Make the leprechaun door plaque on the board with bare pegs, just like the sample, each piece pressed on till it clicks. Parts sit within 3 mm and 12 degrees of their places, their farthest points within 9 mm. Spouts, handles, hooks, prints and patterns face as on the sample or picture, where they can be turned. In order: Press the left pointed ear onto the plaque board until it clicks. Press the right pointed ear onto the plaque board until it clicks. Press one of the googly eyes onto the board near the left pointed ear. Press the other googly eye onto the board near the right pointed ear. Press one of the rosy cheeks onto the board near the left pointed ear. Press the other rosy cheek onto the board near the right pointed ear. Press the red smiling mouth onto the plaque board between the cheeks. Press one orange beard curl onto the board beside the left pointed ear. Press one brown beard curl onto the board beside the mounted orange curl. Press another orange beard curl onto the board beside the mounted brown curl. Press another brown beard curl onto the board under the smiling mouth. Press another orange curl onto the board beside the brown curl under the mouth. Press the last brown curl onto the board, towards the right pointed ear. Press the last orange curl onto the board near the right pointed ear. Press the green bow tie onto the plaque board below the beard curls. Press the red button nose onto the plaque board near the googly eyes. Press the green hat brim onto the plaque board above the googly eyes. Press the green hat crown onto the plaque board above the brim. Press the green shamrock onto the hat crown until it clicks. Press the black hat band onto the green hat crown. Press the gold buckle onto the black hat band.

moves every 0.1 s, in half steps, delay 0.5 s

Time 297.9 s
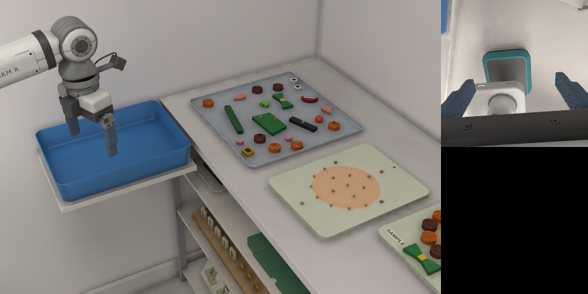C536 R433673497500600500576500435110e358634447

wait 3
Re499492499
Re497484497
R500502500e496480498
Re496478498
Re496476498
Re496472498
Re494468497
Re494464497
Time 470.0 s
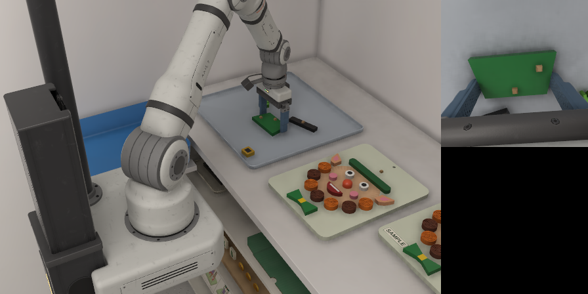C536 R535740616500600501448500586094e503615559

R561492436500586500500
R562496435500588500500
R562500435500588500500
R564500436499588499500
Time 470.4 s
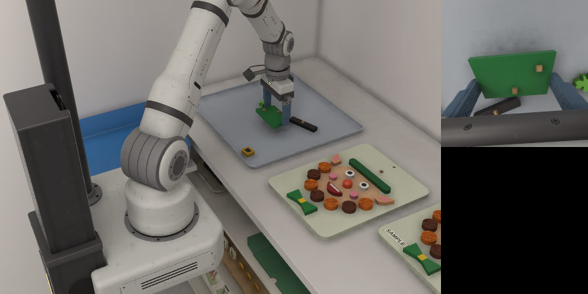C536 R539731611500600501467499595094e504609553

R564500436499588499500
R562498435500588500500
R562498435500588500500
R562500435499588499500
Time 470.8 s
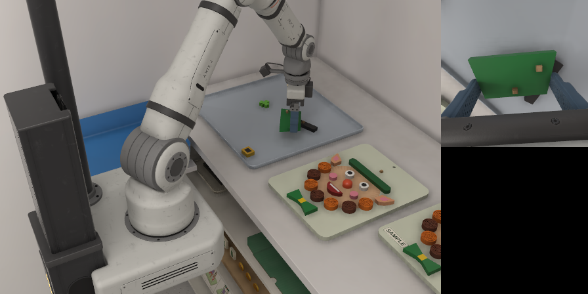C536 R551730600500600501521499598094e509608547

R564500436499588499500
R564500436500588500500
R562500435500588500500
R562500435500588500500
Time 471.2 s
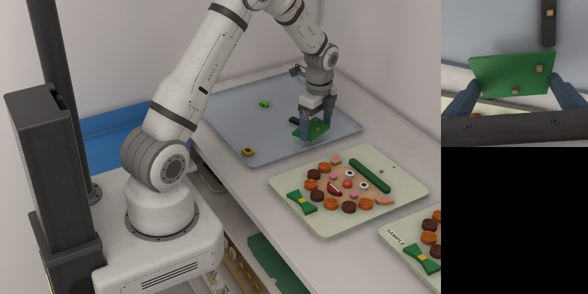C536 R566730585500600501580499560094e517607538

R564500436500588500500
R562502438500588500500
R555506442500588500500
R548510448500584500500
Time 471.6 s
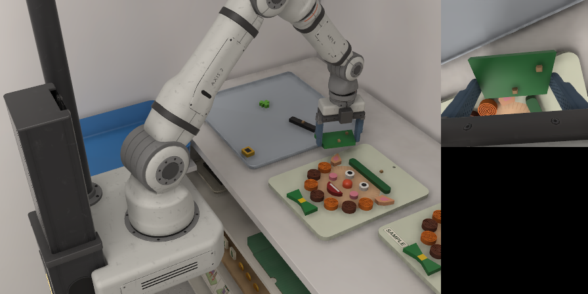C536 R579730571500600501600500500094e524608532

R537512463500566500500
R522512477499544501500
R510508491499524499500
R503502497499508499500
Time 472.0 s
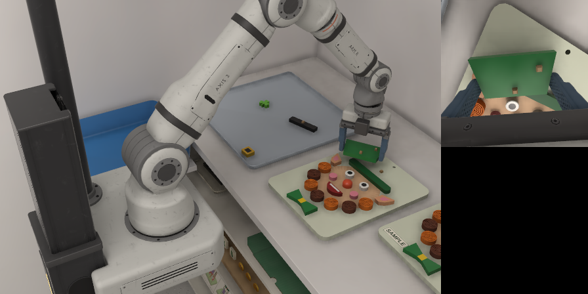C536 R592730558500600501580500440094e531611525

hold
hold
R499506501
R496512501
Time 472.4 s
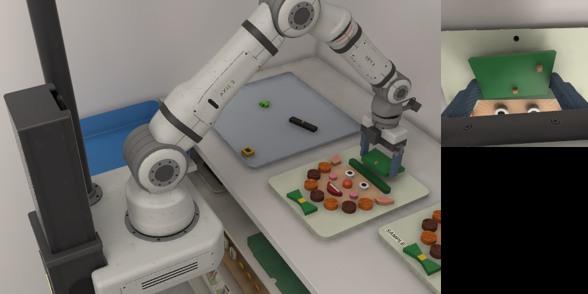C536 R599733551500600500548500413094e534614523

R497514500
R500512500
R500510500
R500510500
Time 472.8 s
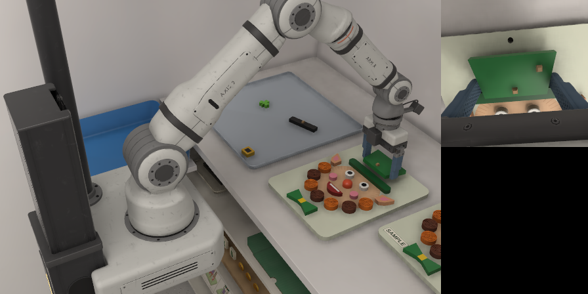C536 R599733551501600500547500412094e534614523

R500514500
R500518500
R500520500
R499526501
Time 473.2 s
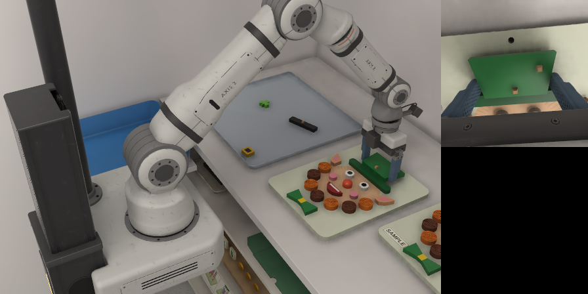C536 R599736551500600500547500412094e535615524

R499528501
R499526501
R500514500
R500502500
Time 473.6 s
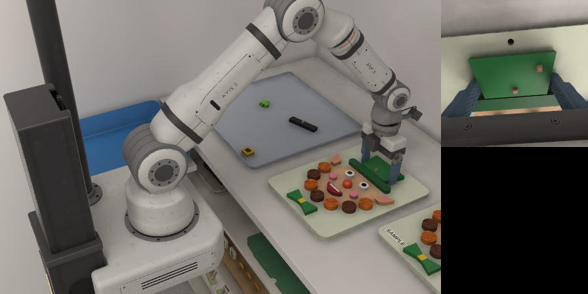C536 R599738551501600500547500412094e536617524

R500500500
hold
hold
R500500500501500501510
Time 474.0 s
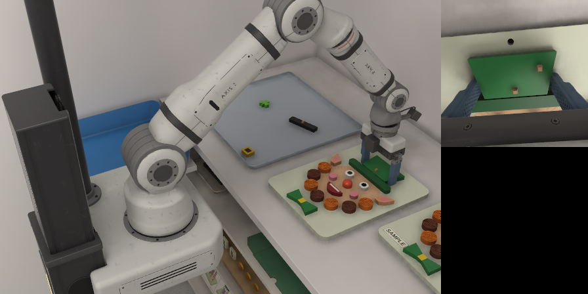C536 R599738551502600501547500412094e536617524

R500500500501500501507
hold
hold
R499486501
